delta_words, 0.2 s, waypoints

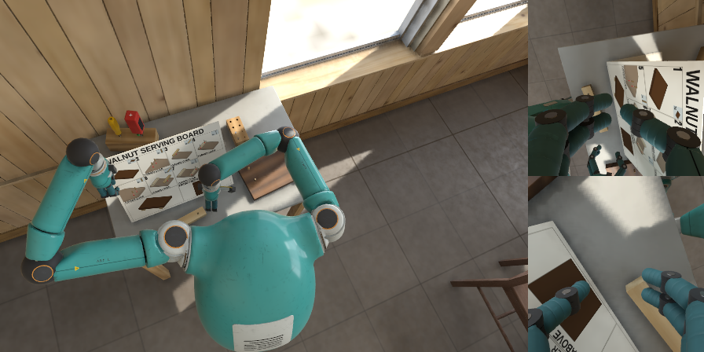R -72 1269 422, 1 100 1, -2 1 -100, 54, tips 0 -36 146, 12 35 147, -12 35 147. L -365 1041 376, 0 100 1, -20 -1 98, 8, tips 0 13 145, 12 -12 147, -12 -12 147. Base. Camera 1359, 9 92 38, 100 -9 0

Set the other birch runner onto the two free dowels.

R left 20 near 10 ccw 9 open 1t500499500i500500500m500500500 L left 1 tipaway 0 close 1t500500500i500500500m500500500 B500500500
